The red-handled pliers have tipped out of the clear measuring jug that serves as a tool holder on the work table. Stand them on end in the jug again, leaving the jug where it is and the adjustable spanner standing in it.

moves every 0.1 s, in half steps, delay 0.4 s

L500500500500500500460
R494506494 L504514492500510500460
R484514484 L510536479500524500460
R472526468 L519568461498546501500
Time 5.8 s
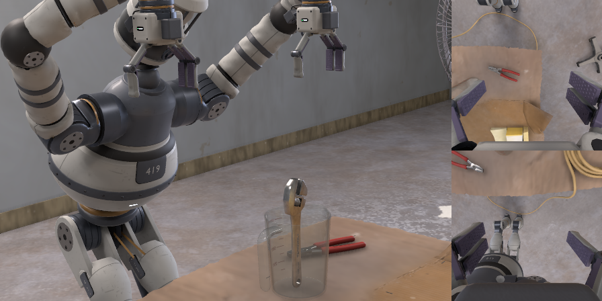C514 R468550580500600500431500428120e409524574 L548553644500600500569500572120e537524704

R459534457 L525594444497566499500
R453540452 L531612436497580499467
R452540450 L532620433496586501500e536562457
R459534457 L531622436496588501500e533566456
R470524470 L531622438494590499500e529568457
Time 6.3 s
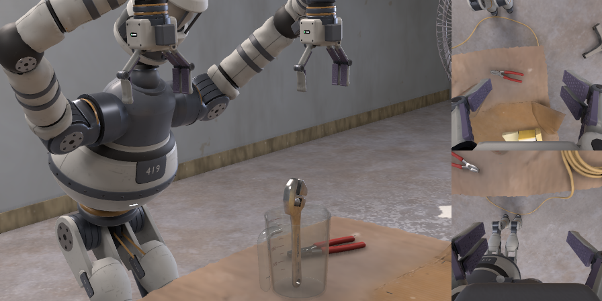C514 R464554577500600500430500428120e405526572 L550562639499600500582501557095e539527702

R482514483 L531624438494592499500e522568454
L529620442494590499500e518570454
L526620446494592499500
L524618453494592499500
L519612461494592499500
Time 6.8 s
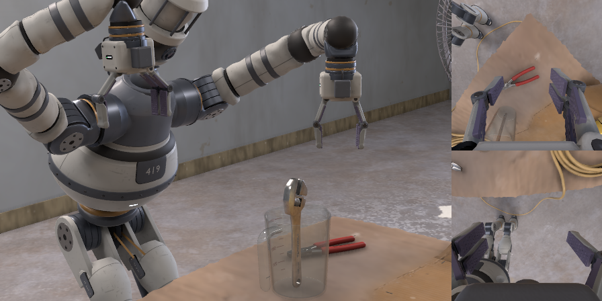C514 R455562567501600500430500428120e395534567 L558590624498600499599502488074e546541692

L518602469494588499500
L512584478496570498500
L507560488496546498500
L503534493499522498500
L501514497499508498500
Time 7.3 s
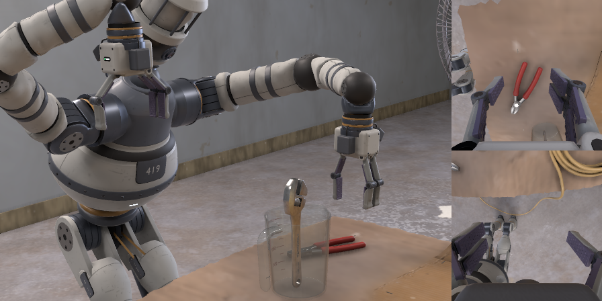C514 R454562566500600500430500428120e394535567 L563618613495600498564502423074e549557680

hold
hold
L501502502
L501516502
L500530500498500501500
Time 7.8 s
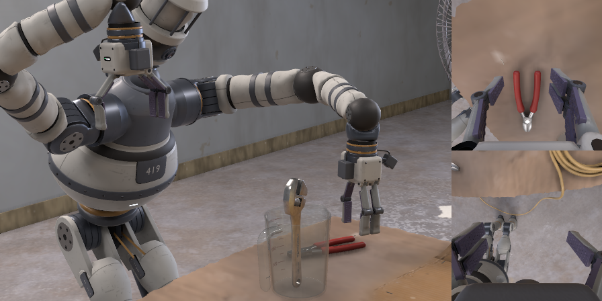C514 R454562566500600500430500428120e394535567 L564628610495600498540500408074e548564676

L500536500e504524502
L502534499e503524501
L500522500
L500514500
hold
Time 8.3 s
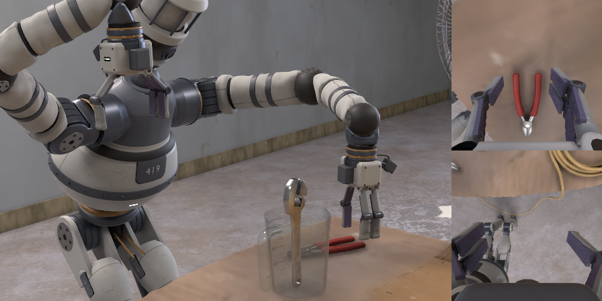C514 R454562566500600500430500428120e394535567 L564632610495600498540500408074e549565676

hold
hold
L500500500500500500460
L500500500500500500460
L500500500500500500460
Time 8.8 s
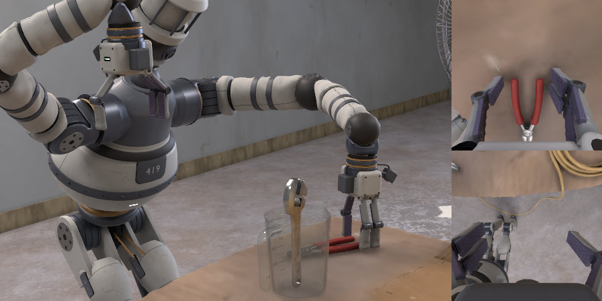C514 R454562566500600500430500428120e394535567 L565636610495600497540500408074e549568676

hold
hold
L500500500500500500460
L500500500500500500490
L500500500500500500490
L500500500500500500490
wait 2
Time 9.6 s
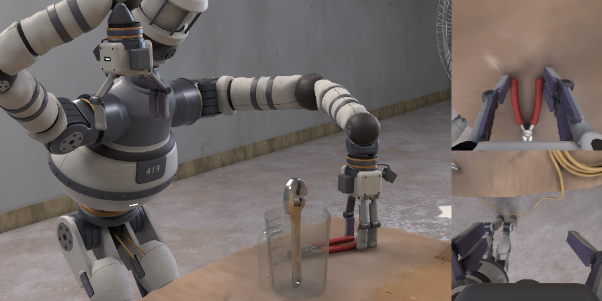C514 R454562566500600500430500428120e394535567 L565636610495600497540499409054e549568676

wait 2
L499488496502504492500
L499474491505510482500
L497448481509518467500
L493428476511524456500
L489414469511528444500e468436466
L485412467510530440500
L481416465509530438500
L478422464508530440500
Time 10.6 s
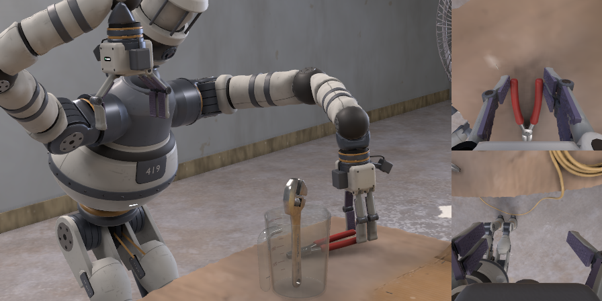C514 R455562566500600500430500428120e394535567 L564630608510600501533498406054e548564674

L477428465508530440500
L474434465508532440500e451462466
L472442466508532440500
L469450465508532440500
L464452461506534441500
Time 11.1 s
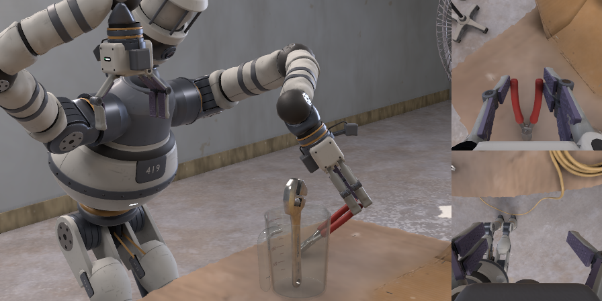C514 R454562566500600500430500428120e394534567 L560610600557582500507495400054e538549666

L458452456505536443500
L449432450501540451500e451472480
L440408444497540459500e458464495
L433392444494538466500e460456505
L431392448494536470500e462456508
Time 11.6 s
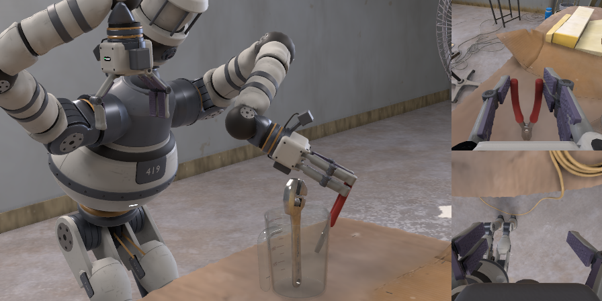C514 R454562566500600500430500428120e394535567 L553598591588545484480505402054e526541658

L427392455491532472500e476468511
L421390461488530475500e481474511
L416394468483526478500e487486506
L411398471478524481500e479482505
L413412479474522491500e475482502
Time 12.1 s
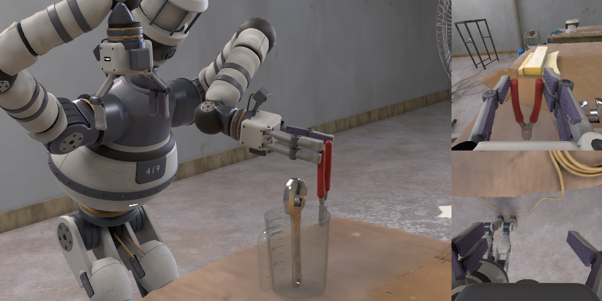C514 R454562566500600500430500428120e394535567 L539576579588516455453513412053e515533656

L421424483473520496500e472480502
L443446490480514499500e479486502
L462464494486510500500
L483484497
L494492499
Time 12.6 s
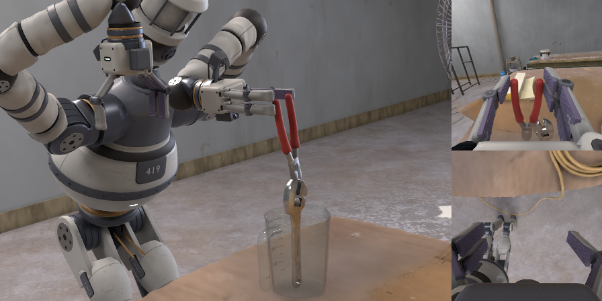C514 R454562566500600500430500428120e394535567 L518552572578496438438507422053e510527657

L500500500499500498500
hold
hold
L504518499502500506500
L506540498505500511500
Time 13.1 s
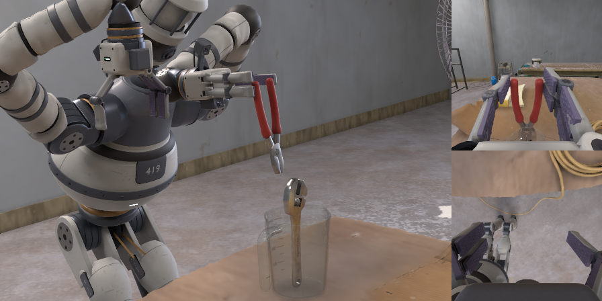C514 R454562566500600500430500428120e394535567 L512546571574491434434501425053e507525658

L510574493e513530479
L511600491e508546466
L512624489503500501500e505562453
L511634488e501570451
L512628489e499572455
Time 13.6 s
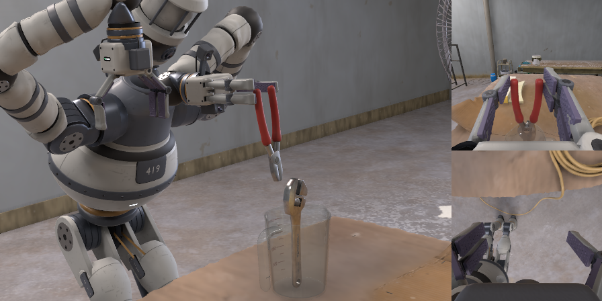C514 R454562566500600500430500428120e394535567 L513551570575495434434499425053e508526657

L511624491e497574459
L510604493e498566468
L507584493e498558475
L506562494e506550484
L503544498
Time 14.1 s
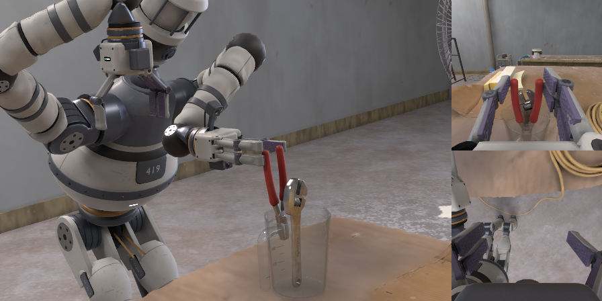C514 R454562566500600500430500428120e394535567 L516580568575495434434500425053e509540647

L503526501
L502516499
L502508499
hold
hold
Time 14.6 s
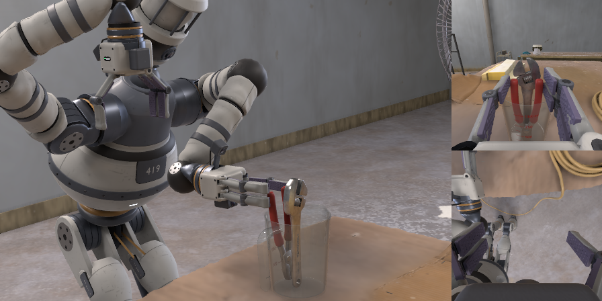C514 R454562566500600500430500428120e394535567 L517597566575496434434500425053e509554642

L500500500
L500500500500500500500
L500500500500500500521
hold
hold
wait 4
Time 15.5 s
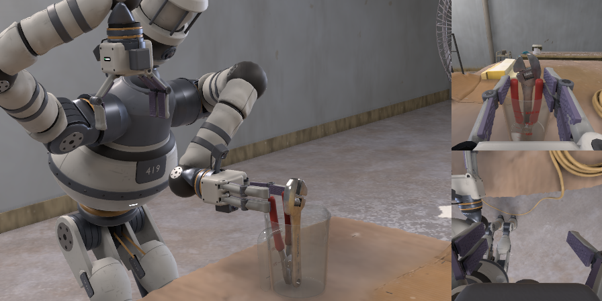C514 R454562566500600500430500428120e394535567 L517598566575496434434500425053e509555641

hold
L493498504500500500540
L483492514500500500540e504498502
L469480526500500500535e506490506
L458470538e502482506
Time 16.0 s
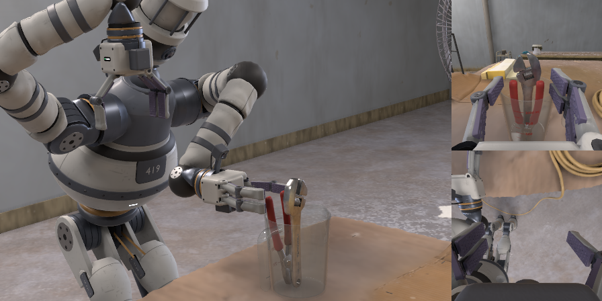C514 R454562566500600500430500428120e394535567 L517598566575496434434500425075e509555641

L452462544e492472506
L451458545e483462507
L458462538e477462506
L470470527e483474504
L484482516
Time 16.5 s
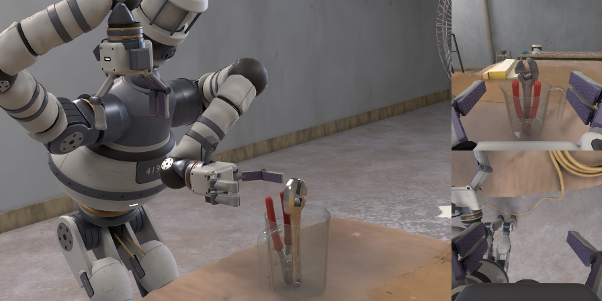C514 R454562566500600500430500428120e394535567 L511594572574497433433500426120e509553642

L493492507
hold
hold
hold
hold
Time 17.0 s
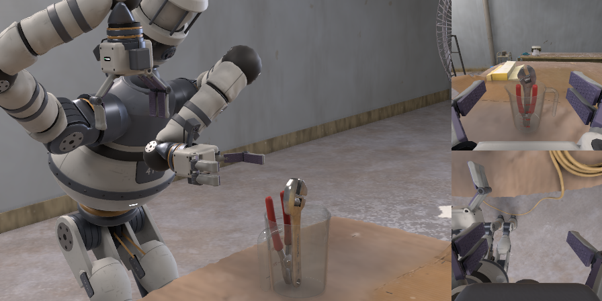C514 R454562567500600500430500428120e394535567 L503587579574496433433500425120e506547643

hold
hold
hold
hold
hold
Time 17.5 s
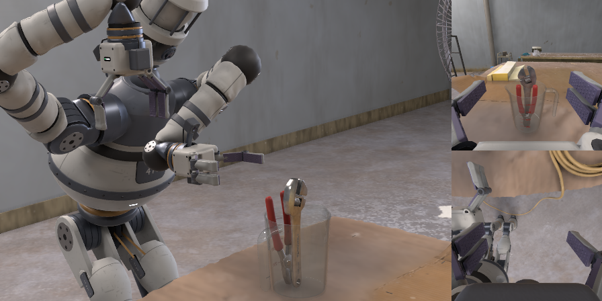C514 R454562566500600500430500428120e394535567 L503587579575496434434500425120e506547643

hold
hold
hold
hold
hold
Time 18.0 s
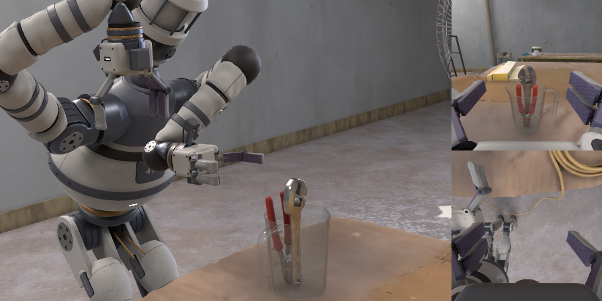C514 R454562566500600500430500428120e394535567 L503587579575496434434500425120e506547643

done
